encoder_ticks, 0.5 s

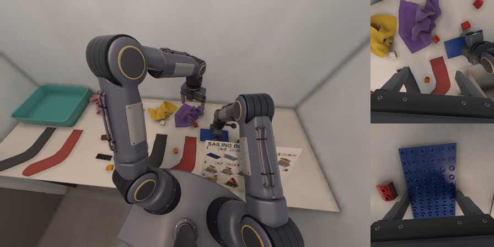R joints -30 75 -20 81 2 33 97, 505 -14 13, 0 0 -100, -97 -25 0, 95. L joints -19 32 -9 92 -17 61 12, 490 151 272, 0 0 -100, -14 -99 0, 98. Torso joints 588. Base. Head 20 57. Camera 39 25 808, 51 19 -84, 35 -94 0
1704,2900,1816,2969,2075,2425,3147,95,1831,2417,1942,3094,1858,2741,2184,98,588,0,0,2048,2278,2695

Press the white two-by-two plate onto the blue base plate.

1703,2900,1815,2971,2075,2424,3148,110,1831,2416,1943,3094,1858,2743,2183,35,588,0,0,2048,2277,2695
